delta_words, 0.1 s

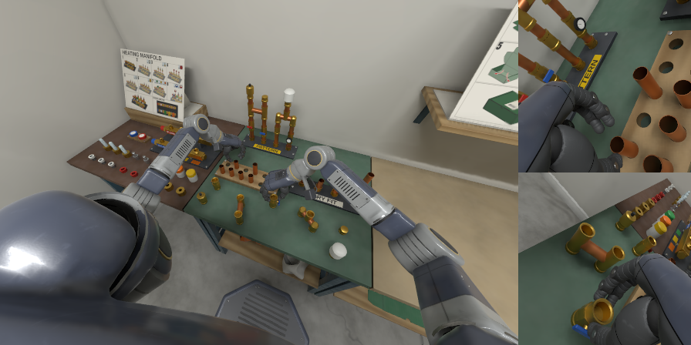R 56 555 332, 0 100 0, -100 0 8, 23, tips 15 28 124, 24 66 125, 7 66 125, -9 41 58, -21 40 53. L -106 559 541, 0 100 0, -86 0 -51, 31, tips 15 -24 124, 24 -70 125, 7 -70 125, -10 -40 66, -22 -39 59. Base. Head 22 51. Camera 1445, 0 78 63, 100 0 0

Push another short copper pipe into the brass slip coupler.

R right 21 up 24 away 10 cw 11 close 15t502518495i499491498m499493497r499501498l500500499 L up 1 close 1t500500500i500500500m500500500r500500499l500500500 B500500500
